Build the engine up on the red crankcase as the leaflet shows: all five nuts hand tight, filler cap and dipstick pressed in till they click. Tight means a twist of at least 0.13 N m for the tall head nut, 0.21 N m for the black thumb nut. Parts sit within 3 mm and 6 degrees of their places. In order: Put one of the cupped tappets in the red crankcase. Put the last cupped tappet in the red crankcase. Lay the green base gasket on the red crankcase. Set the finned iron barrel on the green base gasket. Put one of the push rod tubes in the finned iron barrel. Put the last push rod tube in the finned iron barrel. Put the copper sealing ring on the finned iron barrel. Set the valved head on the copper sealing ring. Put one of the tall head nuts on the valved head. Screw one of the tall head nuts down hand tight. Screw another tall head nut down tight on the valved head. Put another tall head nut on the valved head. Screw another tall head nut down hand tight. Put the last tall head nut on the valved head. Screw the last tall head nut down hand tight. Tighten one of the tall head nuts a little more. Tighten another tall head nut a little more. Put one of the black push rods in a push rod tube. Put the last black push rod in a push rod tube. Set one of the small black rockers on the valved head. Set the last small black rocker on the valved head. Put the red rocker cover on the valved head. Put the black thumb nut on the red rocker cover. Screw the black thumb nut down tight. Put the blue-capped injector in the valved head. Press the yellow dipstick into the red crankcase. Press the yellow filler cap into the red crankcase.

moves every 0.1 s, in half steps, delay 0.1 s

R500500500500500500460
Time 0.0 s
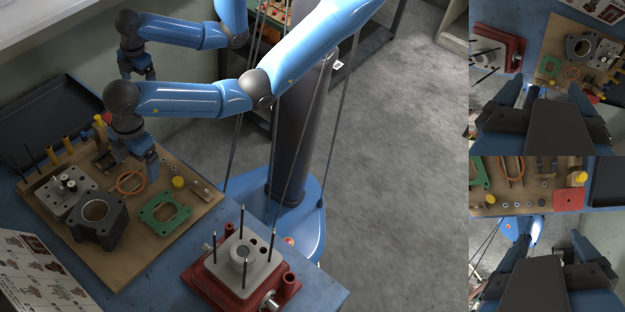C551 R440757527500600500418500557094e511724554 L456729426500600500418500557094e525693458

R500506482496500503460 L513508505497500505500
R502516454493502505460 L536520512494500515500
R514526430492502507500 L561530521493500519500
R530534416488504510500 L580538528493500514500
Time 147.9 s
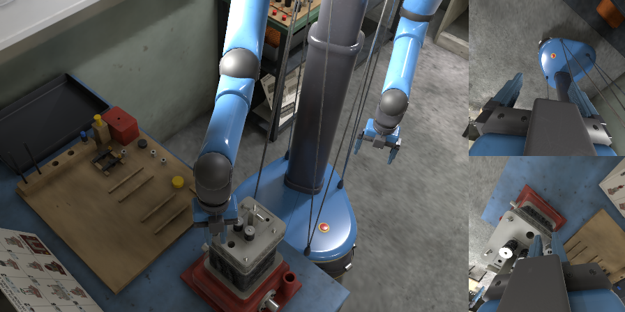C551 R503749392501599490401500487022e516695479 L621791490500600500406500535094e647708563

R490496576
R485496533
R489498474
R500502426
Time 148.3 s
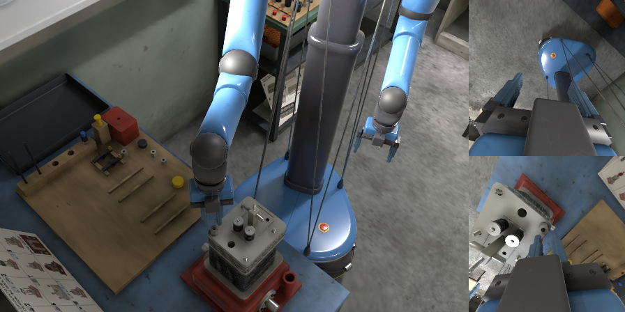C551 R500748401502599490401500486022e514700483 L621791492500600499406500535094e646708563

R507502425
R514500464
R513502523
R502498573
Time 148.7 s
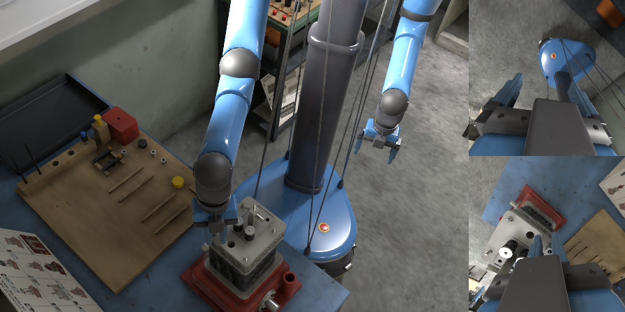C551 R503749391502600490401500486021e515692476 L621791490500600500406500535094e647708563

R491496579
R484496539
R486496479
R498502429
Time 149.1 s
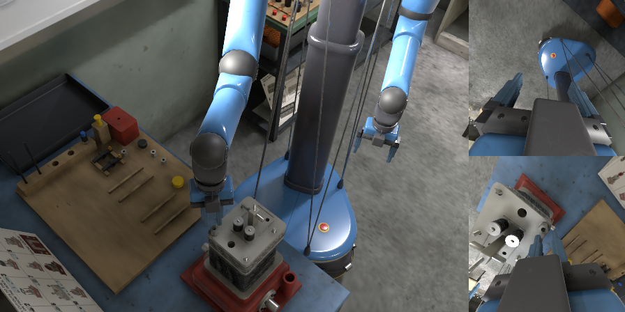C551 R500748402501599489401500487021e515702486 L621791492500600499406500535094e646708563

R509504421
R514502460
R513502518
R503498569
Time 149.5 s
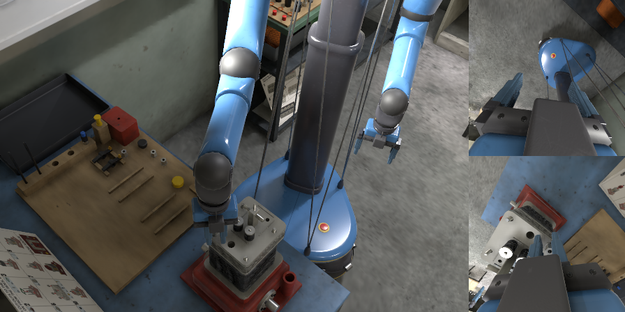C551 R503749391501600490401500487021e515692476 L622791490500600500406500535094e647708563

R493496580
R484496544
R485496490
R496500446
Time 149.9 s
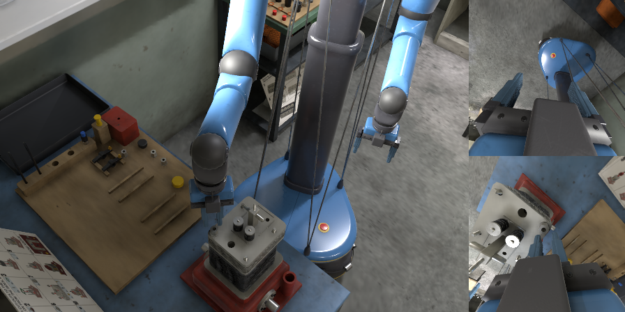C551 R500748401502599489401500487021e514701484 L621791492500600499406500535094e646708563

R506504440504500500500
R505502473511500501500
R503500508512500502500
R500500518510500503500
